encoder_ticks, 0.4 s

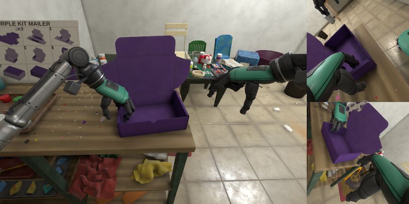R joints 48 57 -13 110 84 -78 -16, 533 -241 928, 8 12 -99, 67 73 14, 88, tips 15 -5 124, 24 98 126, 6 98 125, -10 40 66, -22 39 60. L joints 68 29 -39 88 77 -96 -44, 552 111 847, -2 13 -99, -6 99 13, 40, tips 15 -20 124, 23 -75 126, 6 -75 125, -10 -39 69, -22 -39 59. Torso joints 156. Base. Head -2 26. Camera 198 -3 1205, 77 -3 -64, -3 -100 1
2592,2693,1902,3305,3009,1155,1866,88,15,-5,124,24,98,126,6,98,125,-10,40,66,-22,39,60,2821,2382,1608,3052,2923,954,1546,40,15,-20,124,23,-75,126,6,-75,125,-10,-39,69,-22,-39,59,156,0,0,2048,2030,2340

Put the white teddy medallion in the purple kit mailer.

2595,2692,1901,3306,3008,1154,1868,88,15,-5,125,24,98,126,6,98,125,-10,40,65,-21,39,59,2853,2417,1675,3101,2950,923,1662,40,15,-20,124,23,-75,125,6,-75,125,-10,-39,69,-21,-39,58,156,0,0,2048,2030,2341
